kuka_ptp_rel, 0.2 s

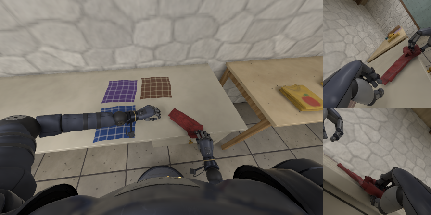R joints -41 -1 9 101 -15 37 17, 346 -245 807, 85 3 -52, 52 2 85, 14, tips 16 35 123, 21 62 125, 4 65 125, -13 61 122, -28 61 109. L joints 63 42 -106 103 71 6 -10, 452 -6 874, 18 -50 -85, -29 80 -53, 8, tips 15 -35 124, 21 -58 125, 4 -59 126, -12 -59 122, -28 -61 109. Torso joints 753. Base. Head -5 55. Camera 122 -6 1454, 57 -5 -82, -9 -100 0

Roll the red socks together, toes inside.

R: PTP_REL {A1 -1.15, A2 0.62, A3 -0.54, A4 2.90, A5 -0.39, A6 -4.24, A7 0.74}
R: GRIP(0.0)
R: SET_thumb({thumb_x -0.2, thumb_y 5.4, thumb_z -1.9})
R: SET_index({index_x -0.5, index_y -2.9, index_z -0.9})
R: SET_middle({middle_x -0.1, middle_y -1.7, middle_z -0.4})
R: SET_ring({ring_x -0.1, ring_y -0.9, ring_z -0.2})
R: SET_little({little_x -0.8, little_y -1.2, little_z 0.0})
L: GRIP(8.7)
